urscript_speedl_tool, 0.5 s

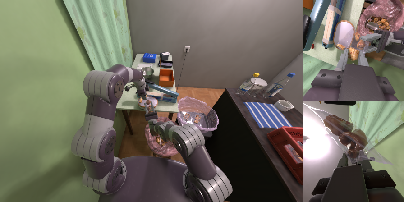R -23 586 498, -22 -72 66, -97 18 -13, 39. L -51 528 522, 13 96 23, 4 23 -97, 33. Base. Head 5 48. Camera 1497, 0 74 67, 100 0 0

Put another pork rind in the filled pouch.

speedl(in_tool([0.000, 0.000, 0.000, 0.00, 0.00, 0.00]), a=5) # right
rq_move(153) # right
speedl(in_tool([0.004, -0.006, 0.019, 0.01, 0.00, 0.00]), a=5) # left
rq_move(124) # left
set_base([0.000, 0.000, 0.000])
set_head([0.00, 0.00])
